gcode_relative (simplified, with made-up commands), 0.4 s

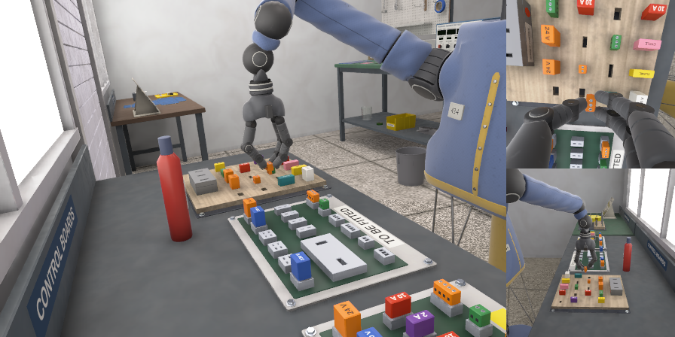R 672 -130 1034, 0 -1 -100, -100 -7 0, 10, tips 0 -17 176, 15 16 178, -15 16 178. Base. Camera 932 838 1330, -21 -93 -30, -96 25 -11

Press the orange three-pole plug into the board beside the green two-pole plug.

G91 G1 X-22.6 Y88.1 Z-0.1 A0.0 B0.5 C0.0 S0.0
